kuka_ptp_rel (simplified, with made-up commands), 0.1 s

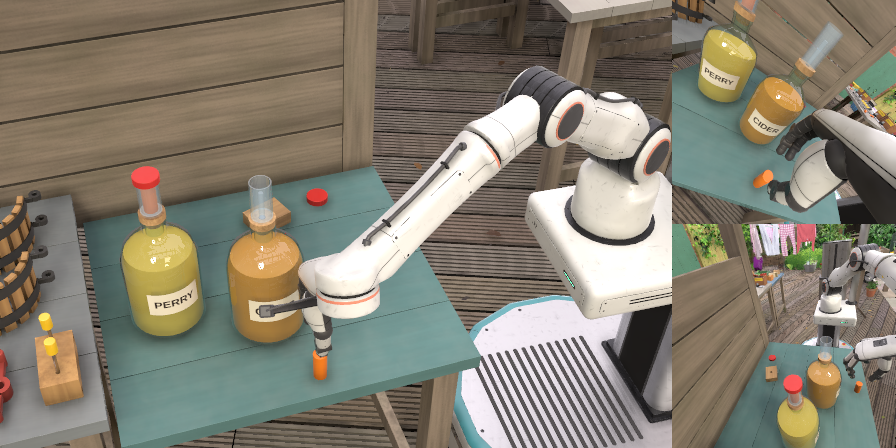R joints -27 48 64 -69 112 92, 679 168 115, -1 -4 -100, -10 -99 4, 48, tips 21 32 177, 33 101 178, 9 102 178, -14 57 94, -31 56 84. Torso joints 410. Camera 908 1170 1266, -19 -72 -66, -97 25 0

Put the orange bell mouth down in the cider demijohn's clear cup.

PTP_REL {A1 0.01, A2 0.11, A3 0.16, A4 0.16, A5 -0.33, A6 0.30}
GRIP(47.4)
